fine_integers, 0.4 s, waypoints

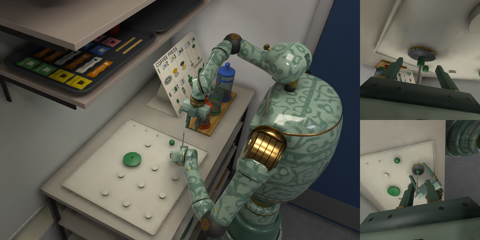R 383 29 202, 3 16 -99, -100 -3 -4, 30. L 402 65 41, 39 -60 -70, 84 54 1, 85. Base. Camera 4 1010 1165, 30 -68 -66, -89 -46 6
38256,2910,20198,-21533,20904,1286,2997,40207,6492,4119,11550,21037,-4750,8489,0,0,0

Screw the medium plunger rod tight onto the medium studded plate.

39998,6511,21998,-24337,19926,-101,2997,40293,6761,2319,11934,21724,-4364,6989,16,1,-2
